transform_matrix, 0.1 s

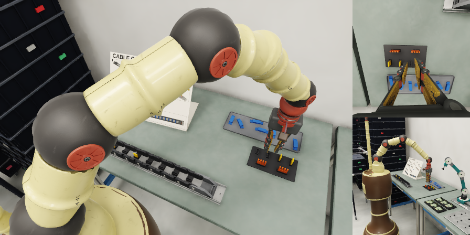R 591 -379 99, 0 2 -100, -7 100 2, 22. Base. Camera 37 -313 824, 56 35 -75, 45 -89 -8
matrix: -0.998 -0.069 0.000 0.591 -0.069 0.997 0.019 -0.379 -0.001 0.019 -1.000 0.099; gripper: 0.022
base: 0.000 0.000 0.000

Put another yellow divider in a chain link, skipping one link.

matrix: -1.000 -0.009 0.004 0.608 -0.009 1.000 0.009 -0.416 -0.004 0.009 -1.000 0.086
